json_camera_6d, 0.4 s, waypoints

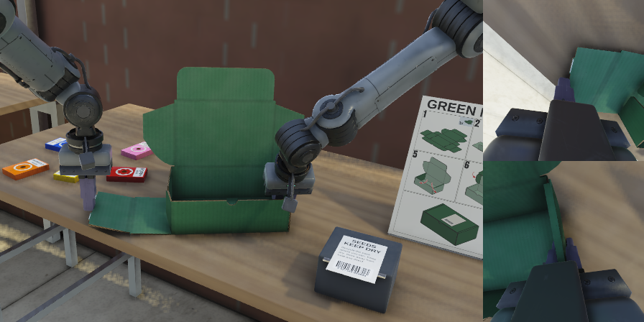R 86 95 1070, -9 62 78, 99 -1 12, 14. L -314 86 1019, -6 92 39, 99 0 15, 0. Base. Camera 525, 5 -92 -39
{"right": {"position": [0.086, 0.095, 1.070], "rotation": [-0.085, -0.787, 0.611, 0.993, -0.014, 0.121], "gripper": 0.014}, "left": {"position": [-0.314, 0.086, 1.019], "rotation": [-0.133, -0.399, 0.907, 0.989, 0.004, 0.146], "gripper": 0.000}, "base": [0.000, 0.000, 0.000]}

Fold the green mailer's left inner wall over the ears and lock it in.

{"right": {"position": [0.087, 0.104, 1.074], "rotation": [-0.088, -0.805, 0.587, 0.994, -0.029, 0.109], "gripper": 0.009}, "left": {"position": [-0.294, 0.062, 1.010], "rotation": [-0.116, -0.398, 0.910, 0.992, 0.004, 0.128], "gripper": 0.000}, "base": [0.000, 0.000, 0.000]}
